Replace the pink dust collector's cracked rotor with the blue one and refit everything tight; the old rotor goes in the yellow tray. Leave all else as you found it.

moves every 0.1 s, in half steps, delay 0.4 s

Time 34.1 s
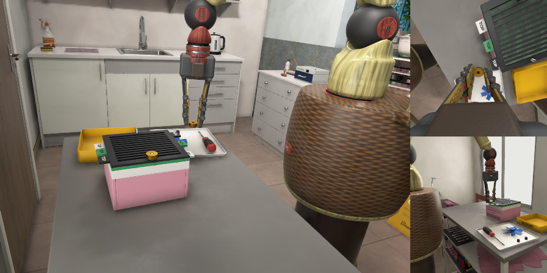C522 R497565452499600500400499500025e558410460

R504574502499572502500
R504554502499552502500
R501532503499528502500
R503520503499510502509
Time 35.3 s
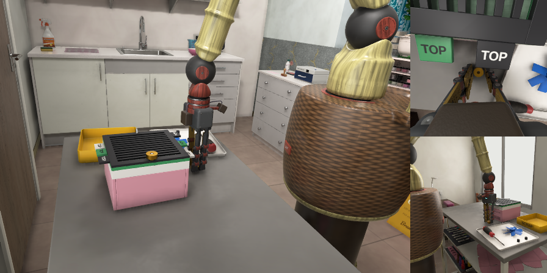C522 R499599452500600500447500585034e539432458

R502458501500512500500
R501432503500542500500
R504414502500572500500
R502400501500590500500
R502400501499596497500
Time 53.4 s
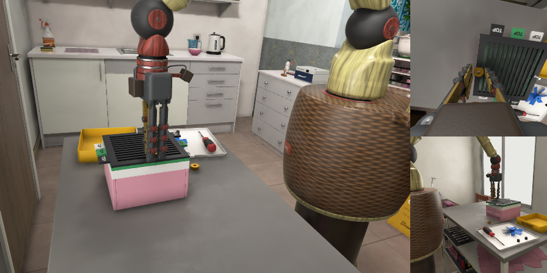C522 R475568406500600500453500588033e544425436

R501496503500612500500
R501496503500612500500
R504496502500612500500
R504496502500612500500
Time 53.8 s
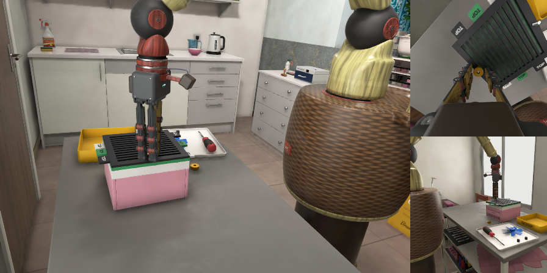C522 R475568405500600500535500594033e544425436

R504496502500612500500
R501496503500612500500
R501496503500612500490
R501496503500612500500
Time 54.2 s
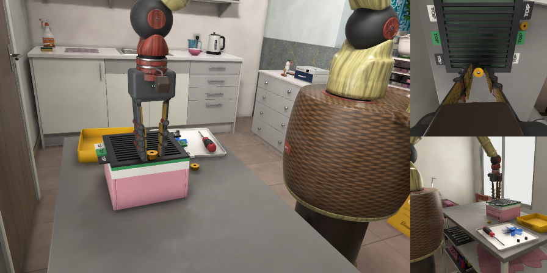C522 R475568406500600500593500536033e544425436

R504498502500604500500
R504498502500564500500
R504496502500516500500
R501496503500456500500
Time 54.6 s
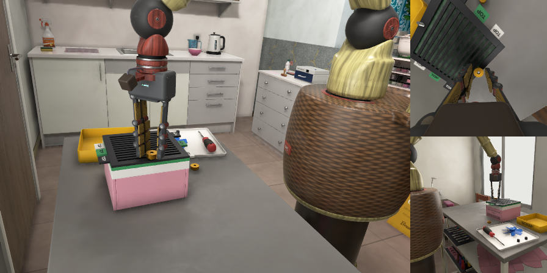C522 R475568406500600500589500454033e544425436

R501496503499410502500
R502496505499390502497
R502494505500388500500
R503494503500388500500
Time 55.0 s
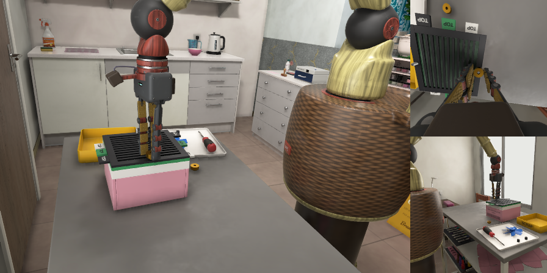C522 R475568405500600500557500418026e544425436

R503494503500386500500
R503494503500386500500
R501494503499388502500
R501494503499388502500
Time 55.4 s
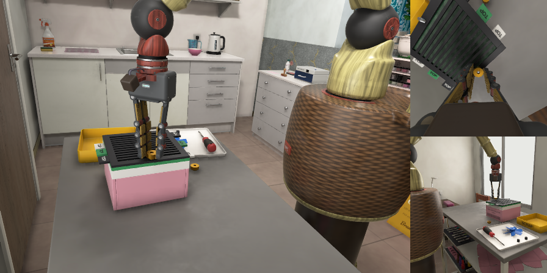C522 R475568405500600500598500478025e544425436

R501494503500388500500
R501494503500388500500
R503494503499388502500
R503494503499388502500
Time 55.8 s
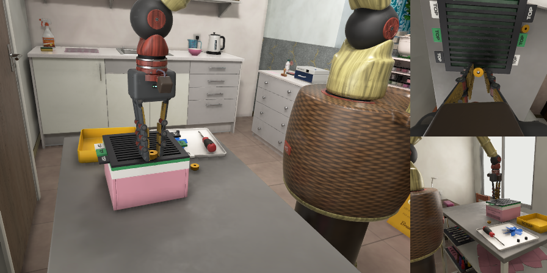C522 R475568406500600500581500559025e544425436

R504494502500388500500
R504494502500388500500
R504494502500388500500
R504494502500388500500
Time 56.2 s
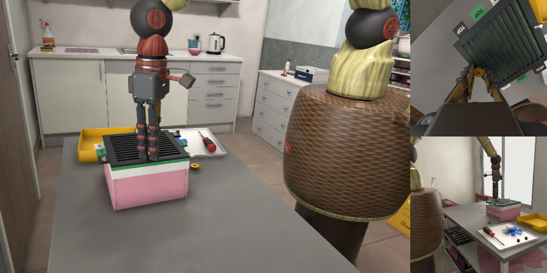C522 R475568406500600500510500600025e544425436

R504494502500386500500
R503494503500386500500
R505494504500388500500
R505494504499388502500
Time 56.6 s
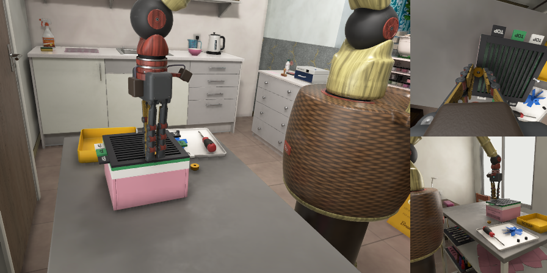C522 R474568406500600500432500574025e544425436

R505494504499388502500
R505494504500388500500
R505494504500388500500
R505494504500388500500
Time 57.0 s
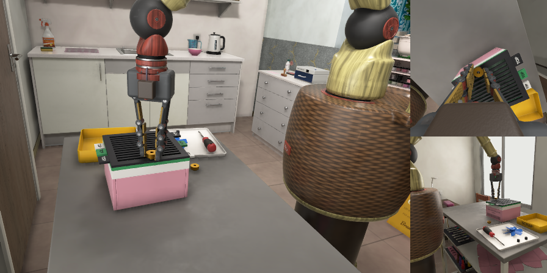C522 R474568405500600500400500498025e544425436

R505494504502388501508
R505494504502388501500
R505494504500394500500
R502496505500434500500
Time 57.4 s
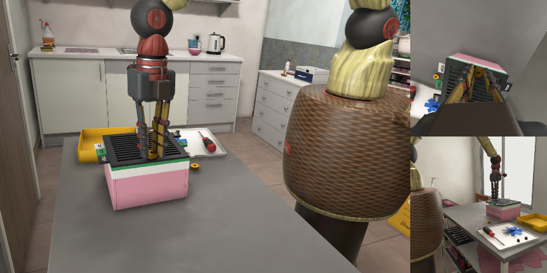C522 R474568405500600499435500424025e544424437

R501498503500476500500
hold
hold
hold
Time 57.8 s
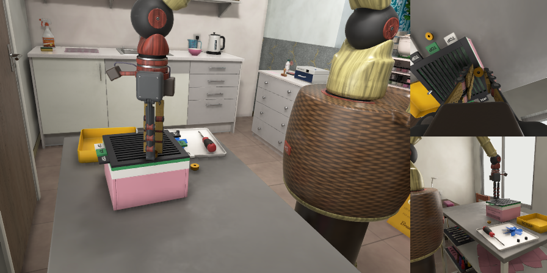C522 R475567405500600500512500401030e545424437

hold
R503496503500548500500
R503496503500594500500
R503496503500612500500
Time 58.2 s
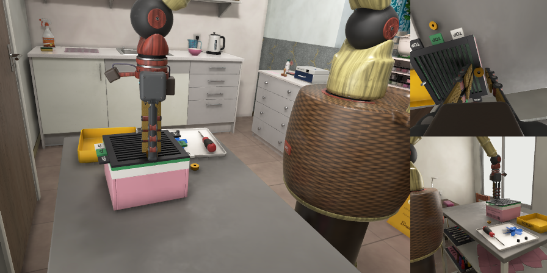C522 R475568405500600500523500403033e544425436

R501496503500612500500
R502496501500612500500
R502496501500612500500
R504496502500612500500
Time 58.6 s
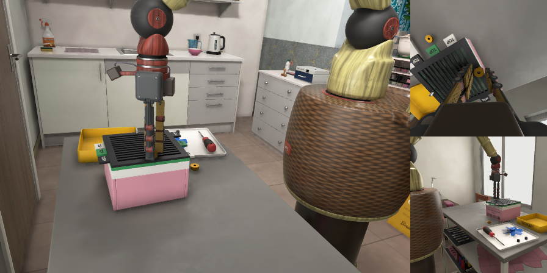C522 R475567406500600500488500401033e544425436

R503496503500612500500
R503496503500612500500
R501496503500612500500
R502498501500612500500
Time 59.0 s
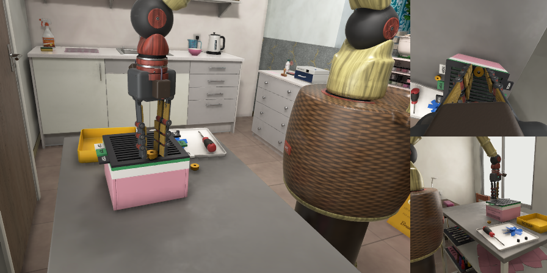C522 R475567405500600500418500443033e544425436

R502498501500612500500
R503496503500612500500
R503494503498612499500
R503496503498612499500
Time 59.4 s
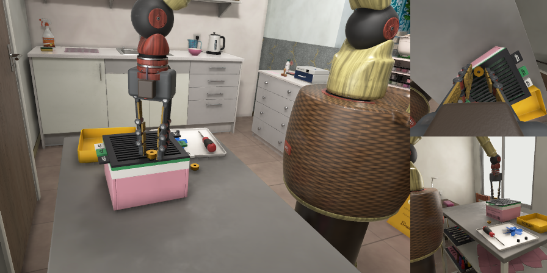C522 R475567406500600500403500523033e544424436

R503496503500614500500
R502496501500612500500
R502496501500612500500
R504498502500612500500
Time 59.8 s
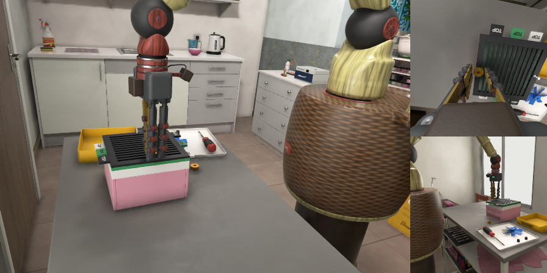C522 R475567406500600500453500588033e544424436

R503496503500612500500
R501496503498612499500
R501496503498612499500
R503496503500612500500
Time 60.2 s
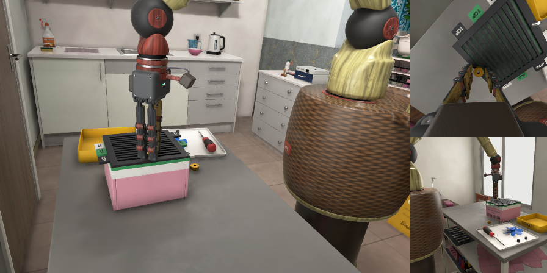C522 R475567406500600500535500594033e544425436

R504496502500612500500
R502496501500612500500
R502496501500612500490
R501496503500612500500
